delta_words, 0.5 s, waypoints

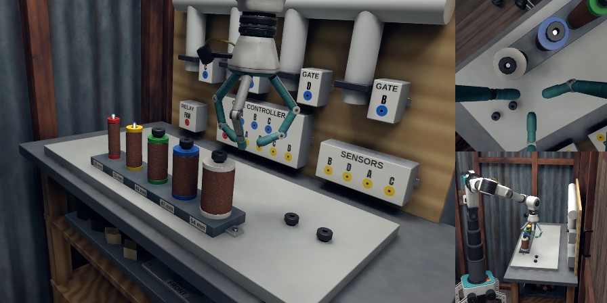R 46 213 602, -1 100 0, 30 0 95, 38, tips 0 -25 167, 22 13 168, -21 13 168. Base. Camera 1196, 2 32 95, 100 -7 0

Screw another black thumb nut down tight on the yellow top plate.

R right 83 down 68 near 32 ccw 73 open 1t500501499i499499500m500501500 B500500500
